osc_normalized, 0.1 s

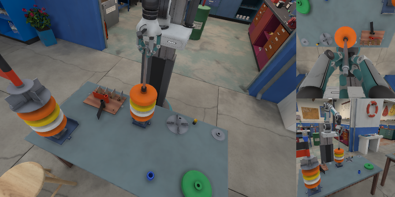R 451 76 581, 0 0 -100, -80 -60 0, 15, tips 0 -19 147, 13 8 144, -4 11 142, -16 6 146, -12 -9 145. Base. Camera 1009 274 913, -65 -19 -74, -37 93 8

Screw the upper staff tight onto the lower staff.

[-0.001, 0.002, 0.073, 0.000, 0.000, 0.000, 0.73, 0.000, -0.011, 0.000, 0.024, -0.016, 0.004, 0.029, 0.023, 0.007, -0.007, 0.022, 0.001, -0.025, -0.001, 0.005, 0.000, 0.000, 0.000]
